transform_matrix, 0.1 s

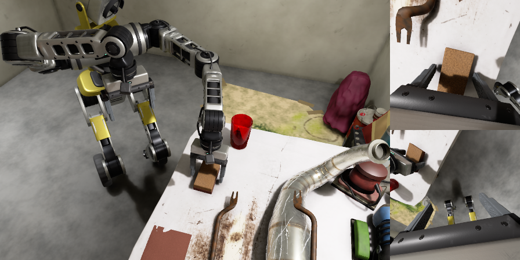R 477 -29 254, 0 0 -100, 0 -100 0, 110. L 632 138 25, 14 -15 -98, -71 -71 1, 86. Camera 1112 -142 772, -64 32 -70, 45 89 -1
right matrix: 1.000 0.000 0.000 0.477 0.000 -1.000 0.000 -0.029 0.000 0.000 -1.000 0.254; gripper: 0.110
left matrix: 0.693 -0.707 0.143 0.632 -0.690 -0.707 -0.151 0.138 0.208 0.006 -0.978 0.025; gripper: 0.086

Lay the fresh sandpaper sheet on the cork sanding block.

right matrix: 1.000 -0.001 0.000 0.476 -0.001 -1.000 0.000 -0.029 0.000 0.000 -1.000 0.254
left matrix: 0.693 -0.706 0.143 0.628 -0.690 -0.708 -0.152 0.142 0.209 0.006 -0.978 0.049
